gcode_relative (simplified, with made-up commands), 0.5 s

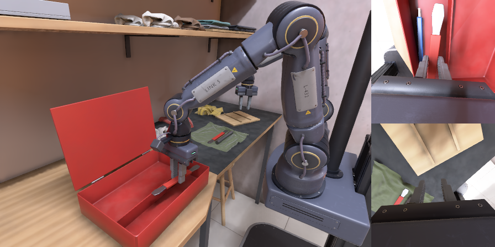R 407 -291 116, 0 0 -100, -77 -64 0, 34. L 366 409 76, 0 0 -100, 99 -15 0, 20. Base. Camera 57 845 471, 51 -77 -38, -83 -56 2

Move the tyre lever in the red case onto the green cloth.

T2 G91 G1 X12.4 Y-66.3 Z25.1 A0.1 B0.0 C0.8 S16.4
